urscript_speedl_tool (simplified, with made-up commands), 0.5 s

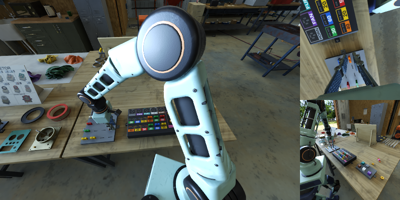R -226 563 267, 1 100 0, 9 0 -100, 22. Base. Camera 657, 0 77 64, 100 0 0

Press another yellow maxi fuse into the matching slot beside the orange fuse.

speedl(in_tool([-0.225, 0.052, 0.018, 0.00, 0.00, 0.00]), a=5)
rq_move(215)
set_base([0.000, 0.000, 0.000])
